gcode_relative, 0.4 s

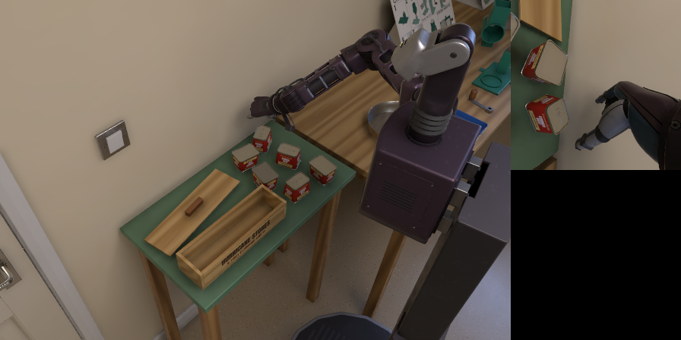R 583 -283 1024, 29 -52 -81, 86 51 -2, 48, tips 13 -3 105, 13 79 107, 5 36 62, -8 33 55, -18 33 50. Base. Camera -37 709 2039, 37 -57 -74, -84 -55 0

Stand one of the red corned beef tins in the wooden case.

G91 G1 X6.0 Y-10.2 Z-40.0 A4.1 B1.3 C-12.7 S50.8
